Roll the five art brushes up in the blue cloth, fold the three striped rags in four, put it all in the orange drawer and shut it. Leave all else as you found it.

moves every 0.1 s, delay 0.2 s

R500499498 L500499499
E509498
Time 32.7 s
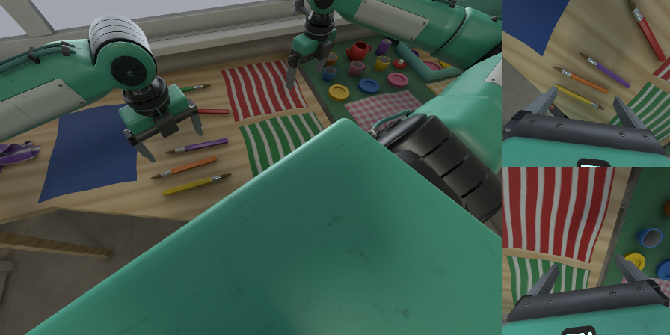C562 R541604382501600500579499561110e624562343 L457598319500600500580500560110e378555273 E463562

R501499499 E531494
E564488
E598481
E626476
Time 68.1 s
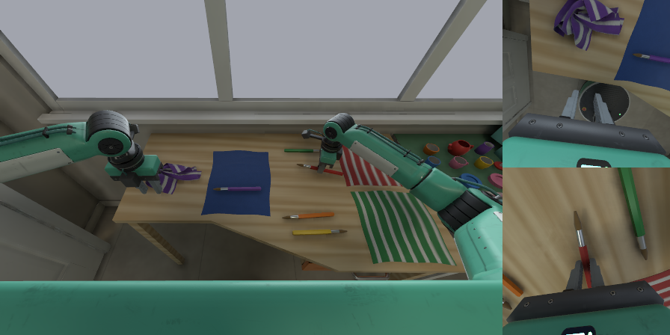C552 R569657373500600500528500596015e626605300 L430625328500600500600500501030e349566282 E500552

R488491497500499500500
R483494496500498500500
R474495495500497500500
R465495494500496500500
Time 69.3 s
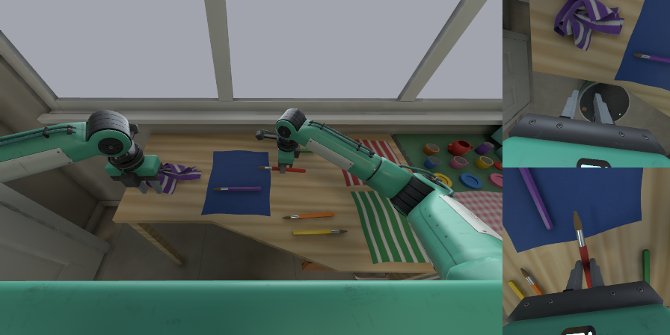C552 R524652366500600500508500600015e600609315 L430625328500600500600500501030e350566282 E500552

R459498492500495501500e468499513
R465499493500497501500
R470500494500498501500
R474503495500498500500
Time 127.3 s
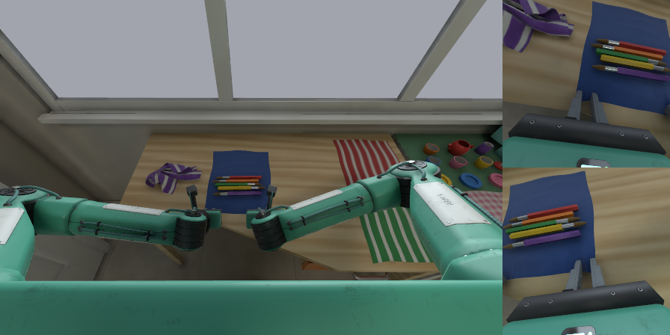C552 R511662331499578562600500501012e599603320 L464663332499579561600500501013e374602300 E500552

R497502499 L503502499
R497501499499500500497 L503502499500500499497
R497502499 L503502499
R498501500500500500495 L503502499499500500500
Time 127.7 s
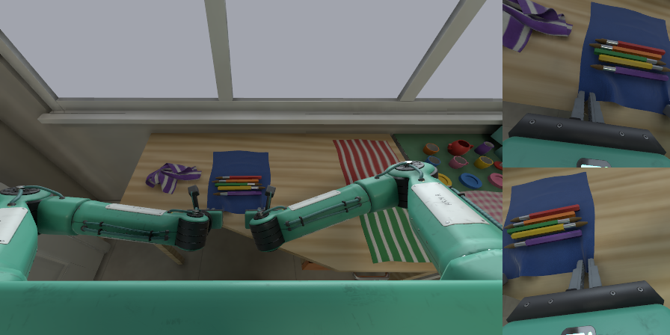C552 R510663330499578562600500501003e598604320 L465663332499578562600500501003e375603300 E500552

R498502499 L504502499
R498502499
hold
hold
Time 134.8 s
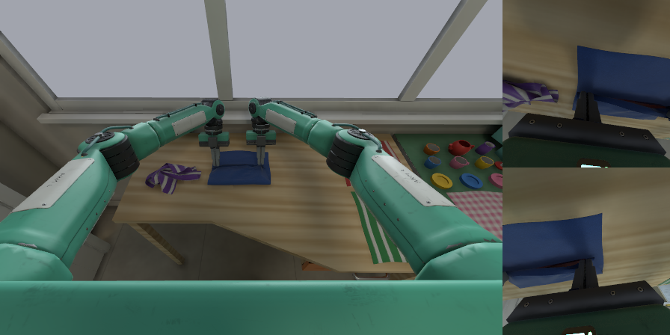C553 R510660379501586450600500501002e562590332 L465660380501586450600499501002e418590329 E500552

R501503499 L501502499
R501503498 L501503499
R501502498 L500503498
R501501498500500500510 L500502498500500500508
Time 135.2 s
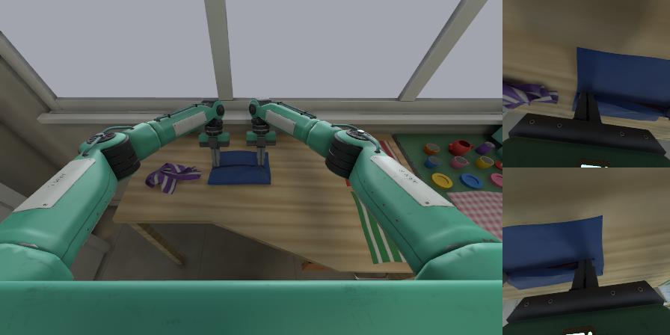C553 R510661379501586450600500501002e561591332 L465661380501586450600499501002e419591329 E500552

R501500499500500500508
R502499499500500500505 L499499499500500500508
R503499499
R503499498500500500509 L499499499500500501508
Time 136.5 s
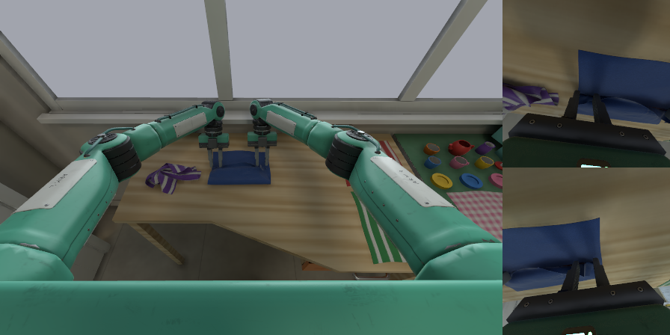C553 R511662379501586449600500501026e561591332 L464662380500586449600500501026e419591329 E500552

R501493500502500500500 L499494500503500500500
R502491501504500500500 L499491501504500500500
R502490502505500500500 L499489502505500500500e493492501
R503488503505500500500 L498487503505500500500
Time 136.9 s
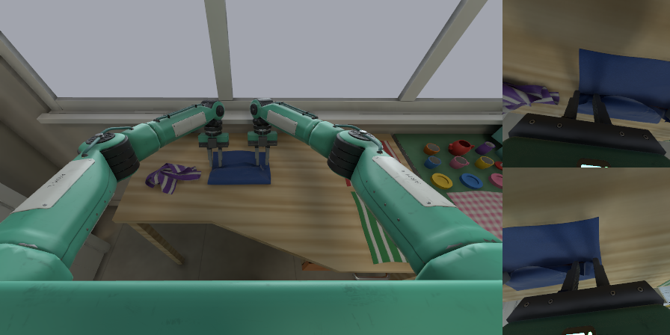C553 R511660379501587451600500501026e564590332 L464661380500588452600500501026e416590329 E500552

R502488503505500500500e509490502 L498487502505500500500
R502488502506500500500 L499488502506500499500
R502489502506500500500 L499489502506500499500
R502491501505500501500 L499491501505500500500
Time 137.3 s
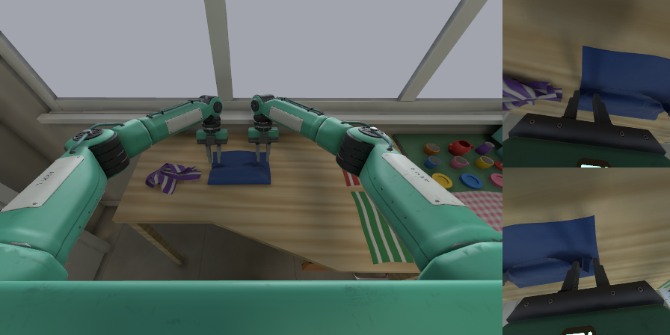C553 R512656381501591458600499501026e570587333 L463656381500591458600500501026e411587328 E500552

R501494500505500501504 L500493500505500500505
R501496499505499500500 L501495499505501500500
R500497498504498500509 L500497498505502500505
R499497498504496501500 L501498497504504499500
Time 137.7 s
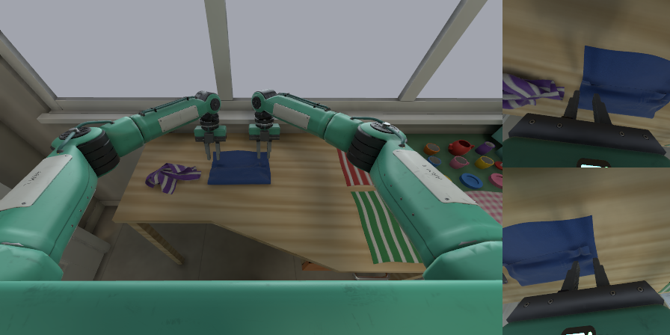C553 R513653382500594465600500501031e575585333 L463653382501594465600499501031e407585328 E500552

R499498498505494502504 L502498497504505498504
R499498497505493503500 L502498497505507498500
R498498496504491503505 L502498496505509497505
R498498495504489503500 L503498495505511497500
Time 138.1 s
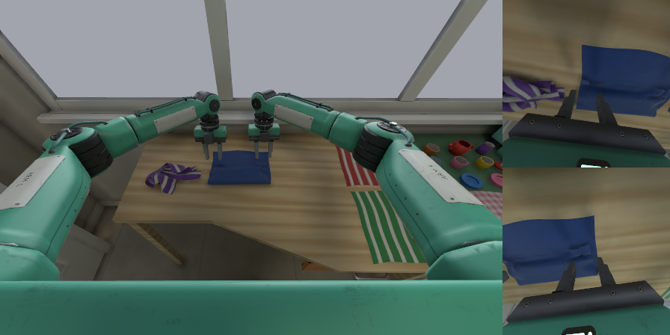C553 R512652381501596471600501508039e578585333 L463652382500596471600498495040e404585326 E500552

R497498495505488503505 L504497495505512496504
R497498495505487504500 L504497494505513496500e493496498
R497498495505486504504 L504498494505513496505
R497498494504485505500 L504498494505515496500
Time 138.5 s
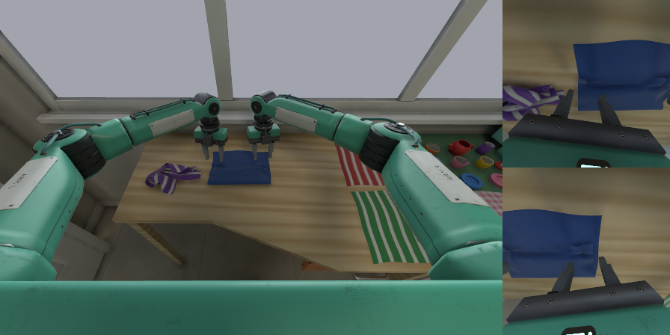C553 R511652380500598479596506526049e581585332 L465652380501598479597494476049e400584325 E500552

R496498493504484505505 L504498493505516496505
R496498493505483505500 L505498493505517495500
R496499493505483505504 L505498493505517495504
R496499493505482505500 L505498493505518495500
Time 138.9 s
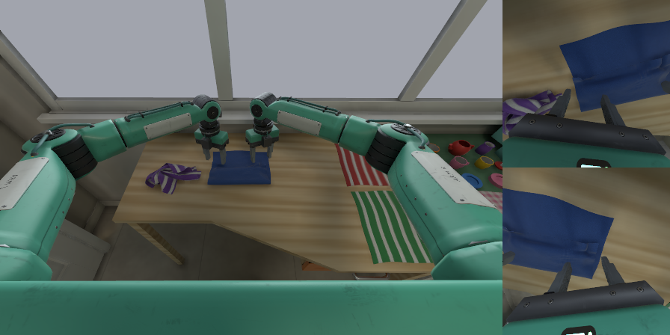C553 R509651378498599484589509545058e585586331 L466651378503599485590491457059e396584323 E500552

R495499493505482505505e506498499 L505498493505518495505
R495499493505482505500 L505498493505518495500
R496498494504482505505 L505498493505518495504
R496499493504481505500 L505498493505518495500
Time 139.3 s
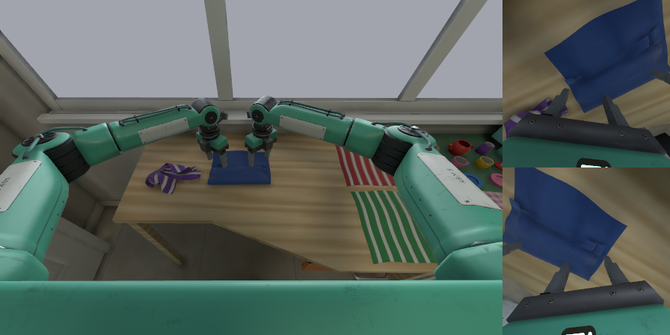C553 R507651375493599491574511567067e589585330 L468651375507599491575489435068e392585321 E500552

R495499493505481505504 L505498492505518495505
R496499493505482505500 L505498492505518495500
R496498494504483505505 L505499493505518495505
R496498494504483505500 L505499493504517495500e495500497
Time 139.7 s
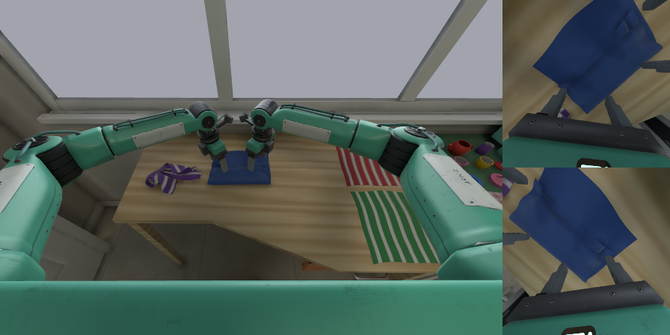C553 R505651373488599495552510585076e592586329 L470651373512599496555490417077e389585319 E500552

R496499493504484504505 L505499493504516496504e496499498
R497499494504485504500 L504498494504515496500
R496499494504485504504 L504499494504515496505
R497499495503486504500 L504499494504513496500
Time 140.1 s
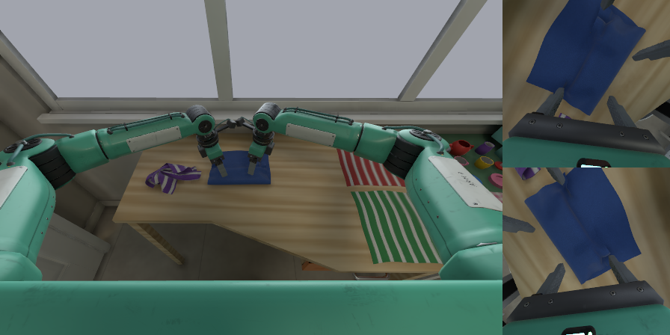C553 R504651370482598498527507596086e595587328 L472651370519598499529493405086e386585318 E500552

R497499495503488503505 L504499495504512497504
R497499495503490503500 L503498496503511497500
R498499495502490503504 L502498496502510497505
R499499497502492502500 L502499496502508498500
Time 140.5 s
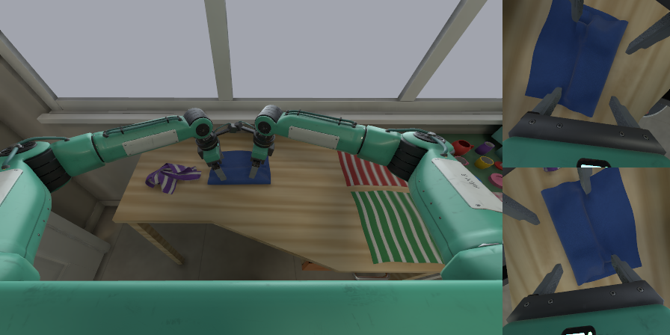C553 R502650369478597499511504599095e597588327 L474651368523597500513497401095e385586316 E500552

R499499498502494502505e500498501 L502500497502506499505
R499499497501496501500 L502499497501504499500
R500499498500497501500 L501499498501503499500
hold
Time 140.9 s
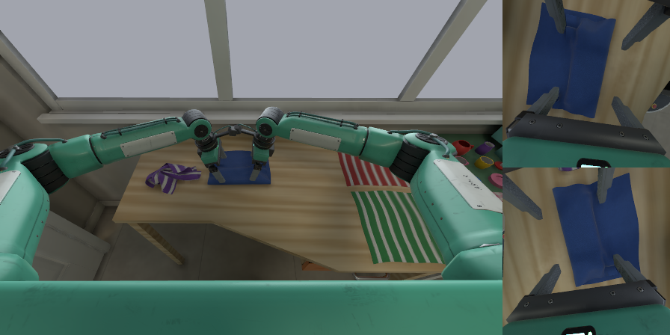C553 R502650368475597499500501600104e598587327 L474651368525597500502499400104e384586316 E500552

R500499499
hold
hold
R500502499 L501502499
R499505499 L502505499
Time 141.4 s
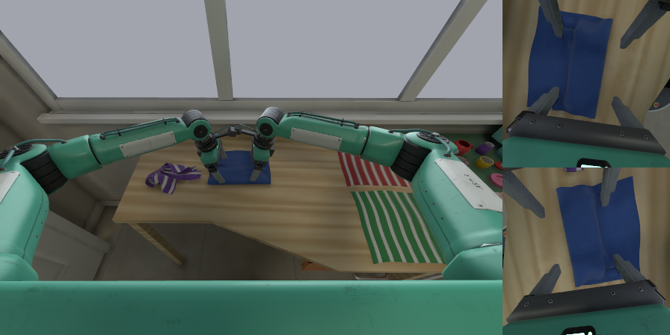C553 R501650368474597498498501600104e598587327 L474650367526597500501500400104e384586315 E500552

R498509499 L503508499
R498511500 L503510500
R497512499 L504512500
R497513499 L504513500
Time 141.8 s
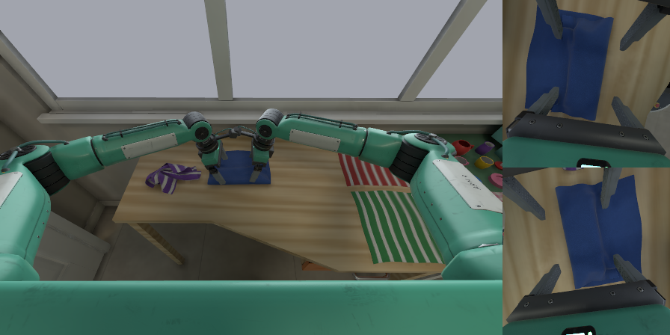C552 R501654368474597498498501600104e597589327 L475654367526597500500500400104e385588316 E500552

R497514499 L504514500
R497513499 L504514500
R497511500501500500500 L504512500e506504502
R498510500 L503509499
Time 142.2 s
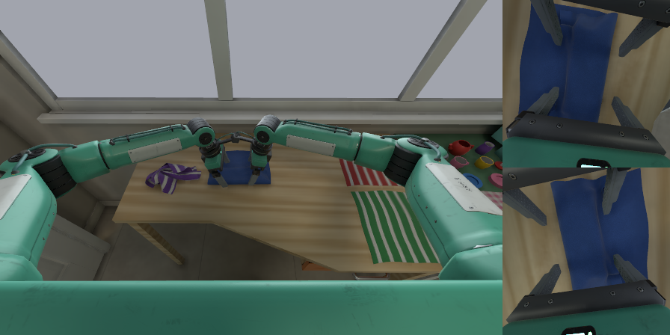C553 R499660368474597498498502600104e595592326 L477660368526597500500500400104e387591316 E500552

R499507499 L502506499
R499505499 L501504499
L501502500
hold
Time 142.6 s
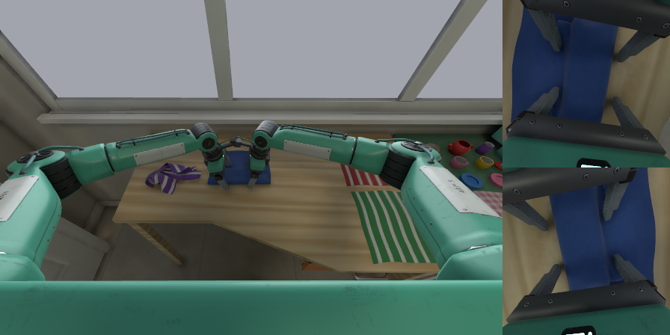C553 R498663368474597499498501600104e593594326 L478663368526597500500500400104e388592316 E500552

hold
hold
R500499498500500500496 L500501498499500500496
R500499497 L500501497
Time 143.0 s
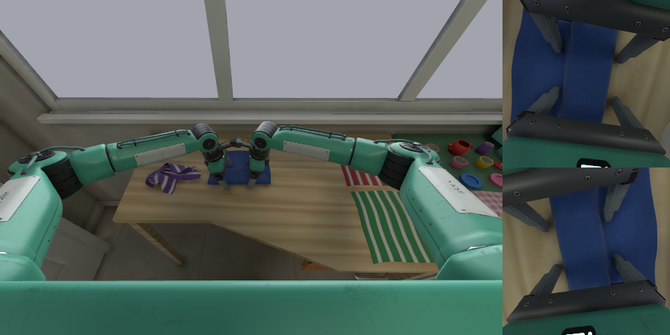C552 R498664368474597499499501600104e593594326 L478663368526597500501500400104e388592316 E500552

R500499497500500500495 L500501496499500500495
R501499497 L500501496
R501499497500500500496 L500501496499500500496
R500500497 L500501496
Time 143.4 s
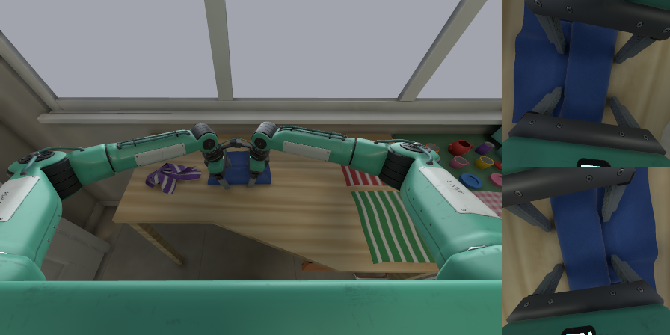C552 R498664367474597499499501600095e594594326 L478663368526596500501500400096e388592316 E500552

R500500497500500500496 L500501496499500500495
R500499497 L500501496
R501499497500500500495 L500501496499500500496
L500501496
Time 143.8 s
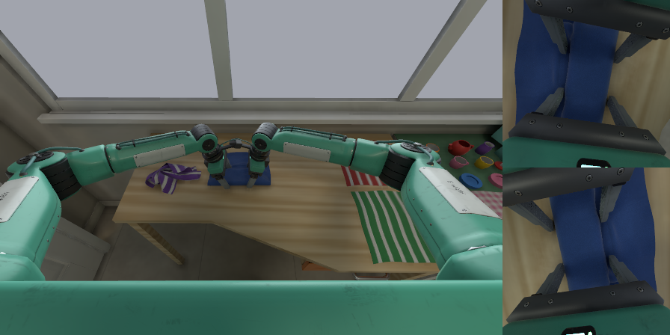C552 R498664366474597499499501600087e594594326 L478663367526596500501500400087e388592316 E500552

R500500497500500500496 L500501495500500500495
R500499497
R500499497500500500496 L500501496499500500495
R501499497 L500501496
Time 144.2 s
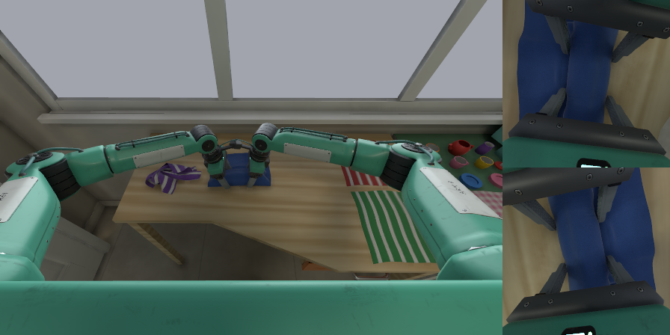C552 R498664366474597499498501600078e594595326 L478663366527596501501501400079e387592315 E500552

R500500497500500500495 L500501496499500500496
R500499497 L500501496
R500499497500500500496 L500501496499500501495
R501499497 L500501496
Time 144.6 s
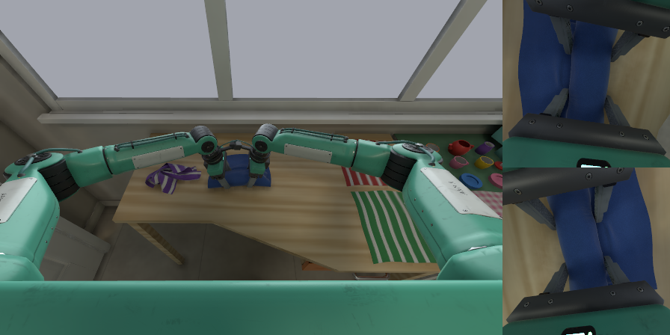C552 R498664365474597499499500600069e595595325 L478663365527596500501500400070e387593315 E500552

R500500497500500500495 L501501496499500500495
R500499497 L500501496
R500499497500500500496 L500501496500500500496
L500501496
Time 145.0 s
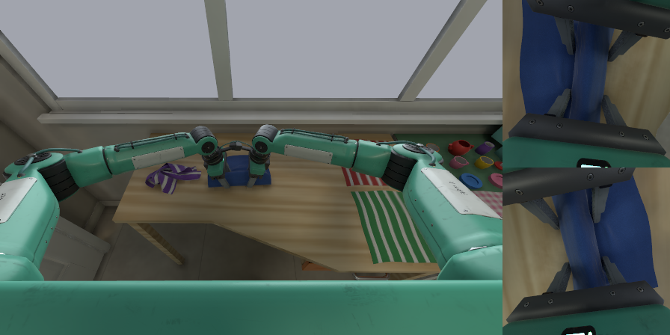C552 R498664364474597499499500600061e595595325 L478663364526596500501500400061e386593315 E500552

R500500497500500500496 L501501496499500500495
L501501496
R500499497500500500495 L500501496499500500496
R501499497 L500501496
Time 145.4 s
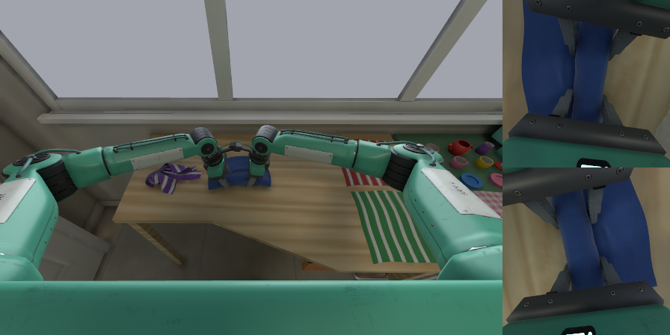C552 R498664363475597499499500600053e595595325 L478663364526596500501500400053e386593315 E500552

R501499497500500500496 L500501496500500500495
R500499497 L500501496
hold
hold
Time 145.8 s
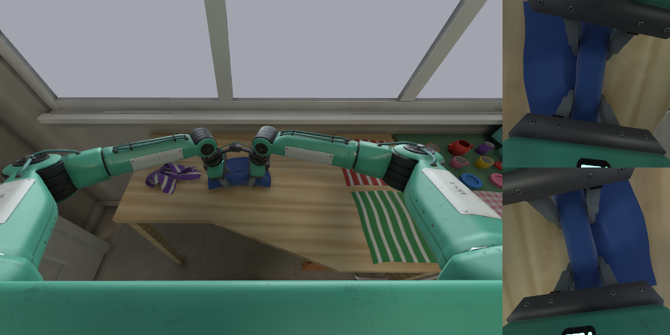C552 R498663362475597499499500600044e596595325 L478663363526596501501500400045e386593314 E500552

hold
hold
R500499499500500500497 L501501498499500500497
L501500498
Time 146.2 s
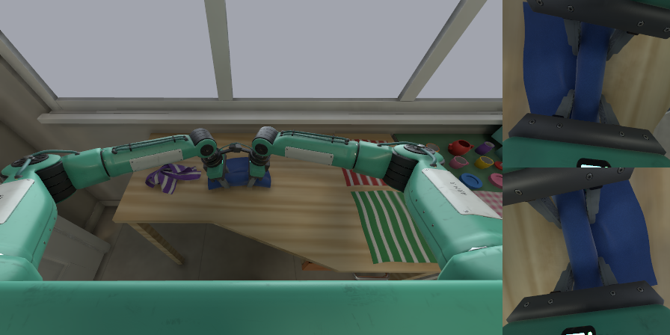C552 R498664362475597499499501600044e596595325 L478663363526596501501501400045e386593314 E500552

hold
hold
L500500498499500500497
R501499499500500500497
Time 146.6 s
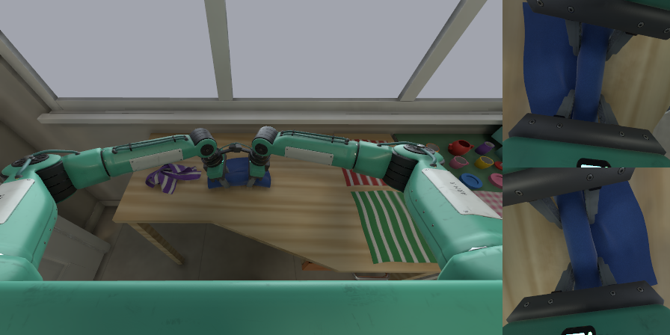C552 R498663362475597499499501600042e596595325 L478663362526596500501500400042e386593314 E500552

hold
L501500498
hold
R500500499500500500497 L500499498500500500497
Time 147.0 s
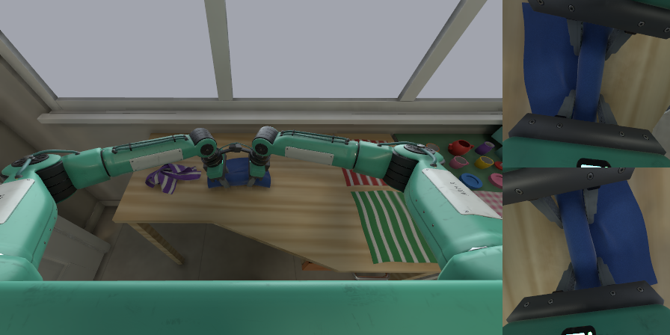C552 R498663362475597499498501600039e596595325 L478663362526596500501500400040e386593314 E500552

R500499499500500500508
hold
hold
R500500500500500500497 L501499499500501500497
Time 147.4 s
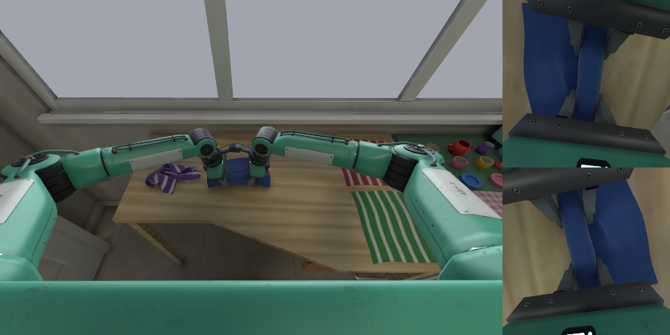C552 R498663362475597499498501600037e596595325 L478663362527596500501500400037e386593314 E500552

R500499499
R500499499
hold
hold
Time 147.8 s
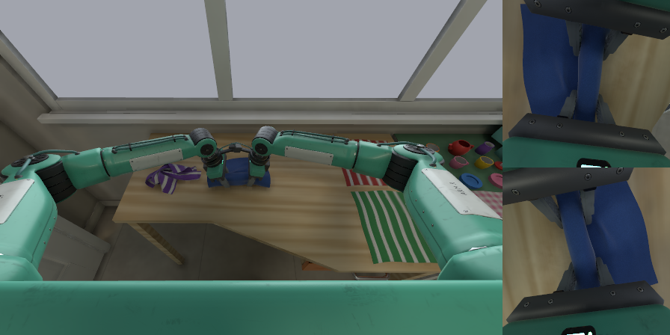C552 R498663362475597499498501600037e596595325 L478663362527596500500499400035e386593314 E500552

hold
R501499499500500501497 L500499499500500500497
hold
hold
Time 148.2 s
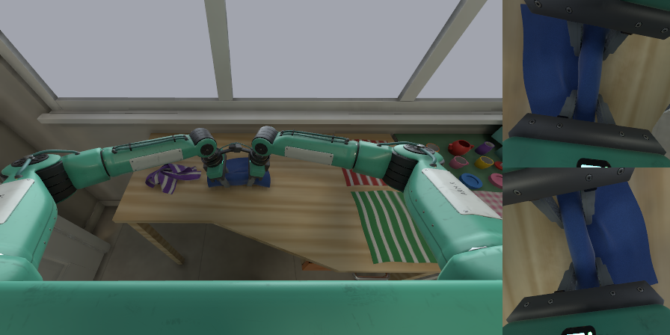C552 R498663362474597499498501600034e596595325 L478663362527596500501499400034e386593314 E500552

L500499498
R500499500500500500496 L500499498500500500496
hold
hold
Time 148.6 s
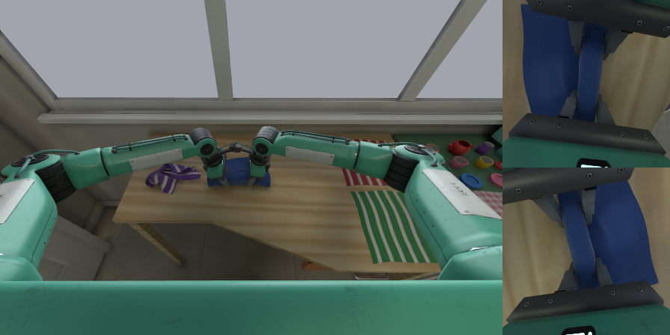C552 R498663362474597498498501600034e596595325 L478663362527596500501500400033e386593314 E500552

R500499499
hold
hold
hold
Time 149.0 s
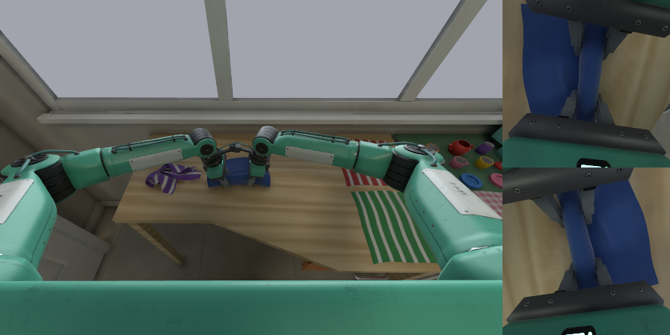C552 R498663362474597498498501600034e596595325 L478663362527596500501500400033e385593314 E500552

hold
hold
R501499498499501500500 L501498497499500501500
R501498497498501500500 L501497496497500501500
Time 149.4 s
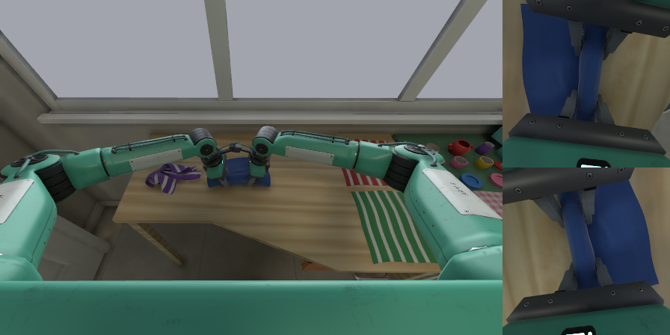C552 R498663362474597498498501600034e596595325 L478663362527596500501500400033e385593314 E500552

R500498495496501500500 L501497494495500500500
R500497494495501500500 L500497493494500500500
R500497492493500500500 L500497492493501500500
R500497491492500500500e495498503 L500497492493501500500
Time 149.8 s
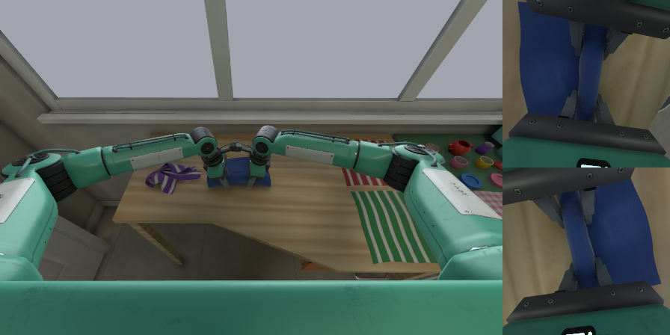C552 R498663360474596493498507600033e596595325 L478662360526596494501494400033e386592315 E500552

R500497491492500499500 L500497491492500500500
R500497491492501499500 L500497491491500500500
R500497490492501500500 L501496491491500500500
R500497490492500501500 L501496491492500500500
